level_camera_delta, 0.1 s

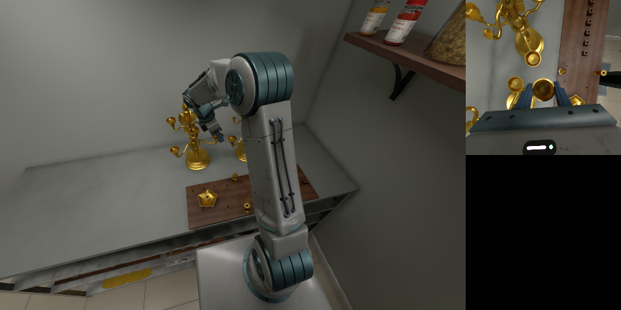R -61 519 576, 31 94 13, 41 -1 -91, 42. Base. Camera 783, 0 75 66, 100 0 0

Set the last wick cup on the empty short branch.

R513471550501510500490 B500500500
